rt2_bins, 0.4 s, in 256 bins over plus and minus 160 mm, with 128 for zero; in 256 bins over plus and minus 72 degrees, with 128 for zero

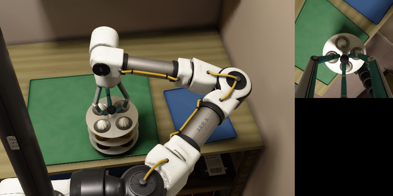R 460 -128 183, 0 1 -100, -98 -18 0, 30, tips 0 -20 200, 19 12 199, -18 10 200. Base. Camera -328 -182 1164, 64 -6 -76, -8 -100 1

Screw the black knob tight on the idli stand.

0 127 128 128 128 128 91 240 128 139 124 116 121 123 141 121 123 128 128 128
